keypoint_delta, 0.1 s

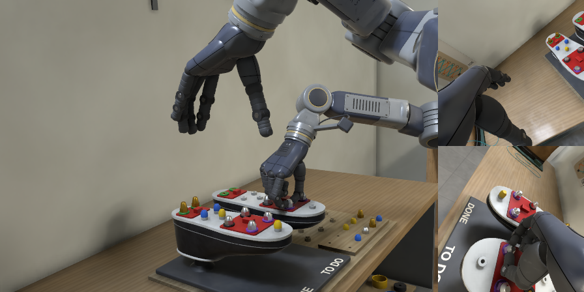R 124 332 922, 0 100 0, -76 0 -66, 4, tips 17 32 106, 19 59 108, 7 44 71, -10 40 63, -21 39 57. L 7 101 620, 0 100 0, 77 0 -64, 96, tips 15 12 123, 21 -106 124, 4 -106 125, -13 -107 122, -28 -104 102. Base. Camera 482, -1 20 98, 100 6 0

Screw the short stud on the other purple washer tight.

R501501500501499492501499509t502521488i504480487m500500498r500500498l501501498 L500500499500500501500500501 B500500500
